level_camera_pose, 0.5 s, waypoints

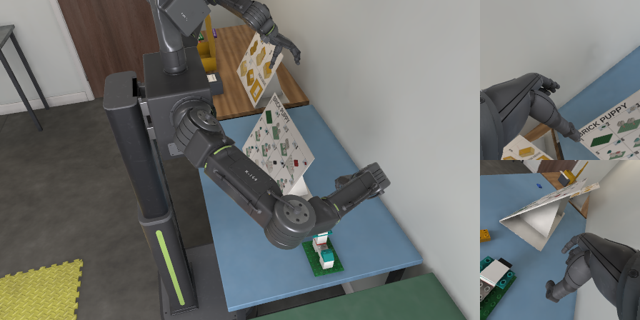R 272 842 748, -2 100 -1, -19 1 98, 40, tips 13 3 97, 13 76 98, 6 37 61, -8 34 55, -18 33 49. L 125 589 1169, 0 100 0, -97 0 -23, 81, tips 13 10 103, 18 -89 104, 3 -90 105, -11 -90 102, -24 -88 86. Base. Camera 1020, -4 66 75, 100 6 0
R568711437498600499481501598040t500500500i500500500m500500500r500500500l500500500 L531647542500600500403500477081t500500500i500500500m500500500r500500500l500500500 B500500500

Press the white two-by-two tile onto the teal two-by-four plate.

R570709439499600500481500598040t501500499m500500501 B500499500
